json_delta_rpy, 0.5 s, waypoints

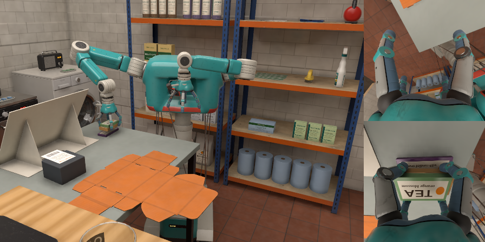R 295 -368 847, -2 1 -100, -44 90 2, 81, tips 0 -49 124, 46 0 123, 0 45 123, -44 0 123. L 417 34 1009, 0 0 -100, 0 -100 0, 126, tips 0 73 123, 73 0 123, 0 -73 123, -73 0 123. Base. Camera 1785 133 1424, -94 -7 -34, -8 100 2

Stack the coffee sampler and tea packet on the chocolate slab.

{"right": {"position": {"x": -6.8, "y": -10.9, "z": -22.9}, "rotation": {"roll": 0.1, "pitch": -0.4, "yaw": 0.7}, "thumb": {"thumb_x": 0.0, "thumb_y": -1.0, "thumb_z": 0.0}, "index": {"index_x": 1.1, "index_y": 0.0, "index_z": 0.0}, "middle": {"middle_x": 0.0, "middle_y": 1.1, "middle_z": 0.0}, "ring": {"ring_x": -1.0, "ring_y": 0.0, "ring_z": 0.0}}, "left": {"position": {"x": 0.2, "y": 0.4, "z": -0.1}}}
